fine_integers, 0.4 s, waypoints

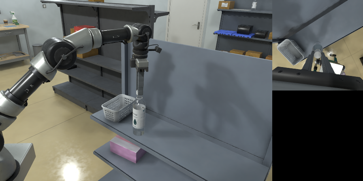R 550 334 243, 0 0 -100, 11 -99 0, 29. Camera 467 -586 674, 7 90 -42, 100 -7 1
54970,33440,24342,-31336,-1735,15,2942

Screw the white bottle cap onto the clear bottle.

54990,33428,23315,-31335,-1746,1,0
